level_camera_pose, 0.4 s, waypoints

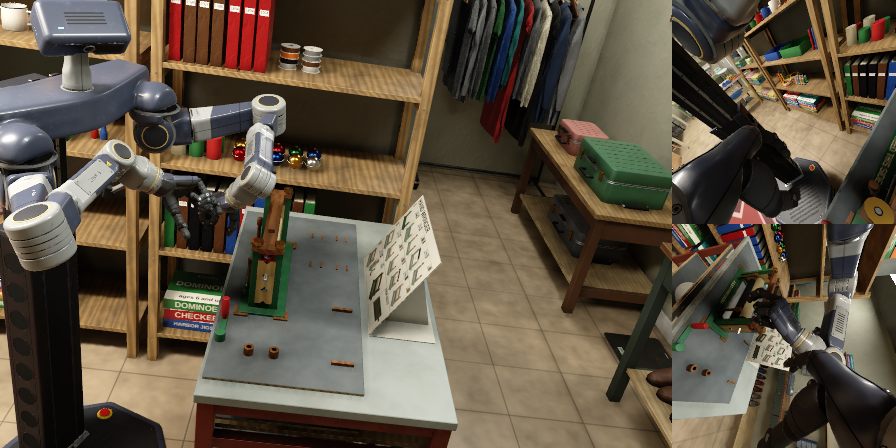R -202 718 1306, 68 69 -25, 40 -6 92, 96, tips 16 -12 123, 23 106 124, 7 106 125, -10 40 66, -21 39 60. L -186 836 1505, 1 98 18, 89 7 -44, 43, tips 15 -18 124, 24 -75 126, 7 -76 125, -10 -40 66, -22 -39 59. Base. Camera 1114, 7 46 89, 99 -14 0
R449679577568569475540494592096t500500500i500500500m500500500r500500500l500500500 L454709626501598518589507456043t500500500i500500500m500500500r500500500l500500500 B500500500

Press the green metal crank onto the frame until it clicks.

R449679576568569475540494592096 L453709626501598518589507456043i500500499 B498500521
